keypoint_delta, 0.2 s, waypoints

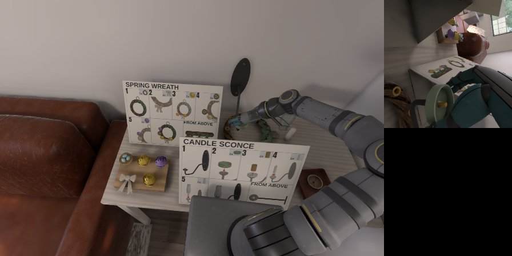R 205 613 461, -10 89 44, -97 0 -23, 69, tips 13 -1 105, 17 80 106, 3 81 105. Base. Camera 777, 0 82 58, 100 0 0

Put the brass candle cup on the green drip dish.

R506477490504501497495501495t500502500i500499500m500498500 B500500500
